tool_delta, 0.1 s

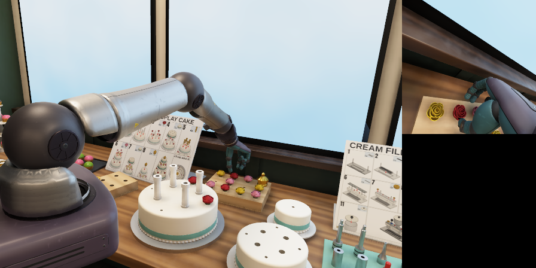R 156 456 1111, 0 100 0, 75 0 67, 40, tips 15 19 124, 23 74 125, 7 74 125, -10 41 66, -22 39 60. Base. Camera 1343, 1 28 96, 100 -4 0

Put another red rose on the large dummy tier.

R500499501500500500501t500500500i500500500r500500500l500500500 B500500500
